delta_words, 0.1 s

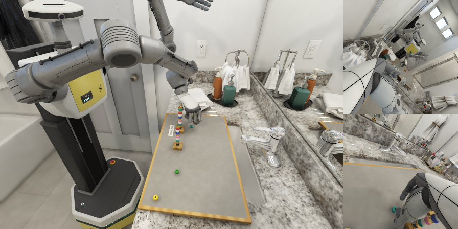R 89 465 634, 2 100 -2, 55 -2 -84, 9, tips 17 33 123, 18 69 124, 7 47 80, -10 44 71. L 111 -39 839, 26 19 -95, -88 -35 -32, 104, tips 9 10 133, 25 -112 135, 7 -113 135, -11 -113 131. Base. Camera 512, -1 55 83, 100 2 0

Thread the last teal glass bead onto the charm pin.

R left 3 down 4 away 1 tipaway 0 close 1t500500500i500500500m500500500r500500500 L right 0 tipaway 0 B500500500
